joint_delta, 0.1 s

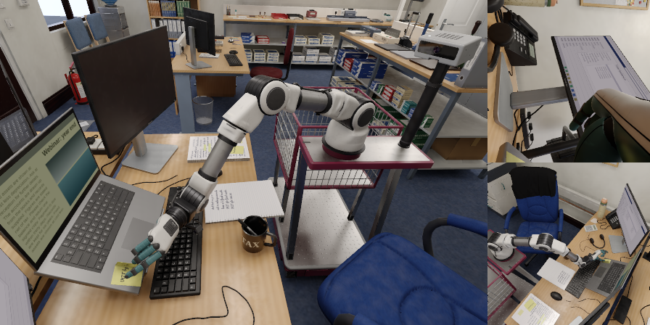R joints 67 68 9 75 -41 -55 -30, 779 -823 126, 47 -79 -41, 81 20 55, 40, tips 18 12 125, 15 90 125, 7 44 74, -10 40 66. Camera 1135 -592 705, -80 7 -60, 6 100 4

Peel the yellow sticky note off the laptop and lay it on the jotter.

R495503501492501501499503t494497500i500500501m500500500r500499500
